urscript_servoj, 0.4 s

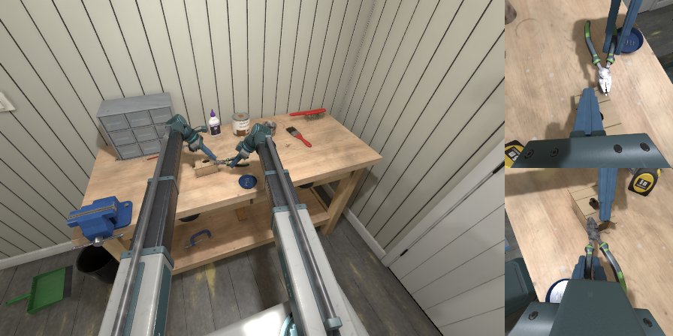R joints 11 118 139 31 -78 -73, 769 -184 952, 30 46 -83, 85 -52 2, 14. L joints -10 203 237 34 -92 -93, 848 -106 953, -13 -54 -83, -97 24 0, 0. Torso joints 663. Camera 41 -28 1619, 69 -24 -68, -33 -94 0
servoj([0.1880, 0.118, 0.139, 0.5471, -1.3541, -1.2784]) # right
rq_move(210) # right
servoj([-0.1760, 0.203, 0.237, 0.5863, -1.6040, -1.6316]) # left
rq_move(255) # left
set_torso([0.663])

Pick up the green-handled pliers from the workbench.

servoj([0.1843, 0.118, 0.139, 0.5473, -1.3510, -1.2761]) # right
rq_move(251) # right
servoj([-0.1785, 0.203, 0.237, 0.5770, -1.6021, -1.6297]) # left
